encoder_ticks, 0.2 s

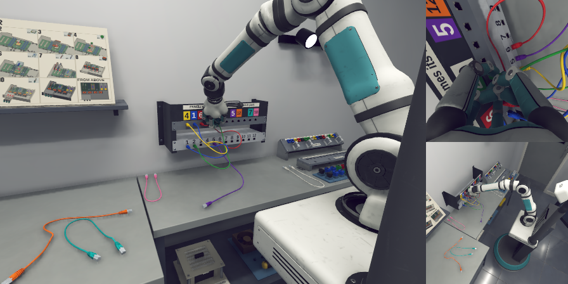R joints -12 22 98 -47 37 -50, 733 27 1120, 56 -34 -76, 4 92 -38, 9, tips 0 -6 140, -14 4 115, 7 10 140, -9 16 143, 21 7 90. Torso joints 703. Base. Camera -145 447 1308, 87 -40 -27, -41 -91 2
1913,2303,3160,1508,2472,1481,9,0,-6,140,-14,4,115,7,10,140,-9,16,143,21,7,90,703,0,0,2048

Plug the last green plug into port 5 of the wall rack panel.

1913,2296,3168,1508,2473,1482,0,0,0,137,-19,7,107,6,2,136,-9,10,139,20,6,93,703,0,0,2048
